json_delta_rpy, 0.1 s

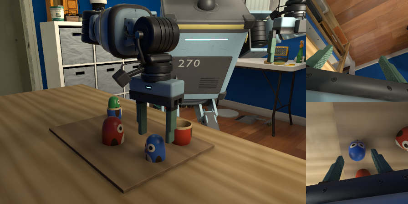R 654 -233 68, 0 0 -100, -66 -76 0, 64. L 411 203 203, 0 0 -100, 0 100 0, 110. Base. Camera 1144 -267 281, -96 6 -28, 6 100 0

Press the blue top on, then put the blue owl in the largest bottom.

{"right": {"position": {"x": -0.1, "y": 0.0, "z": -7.1}}}
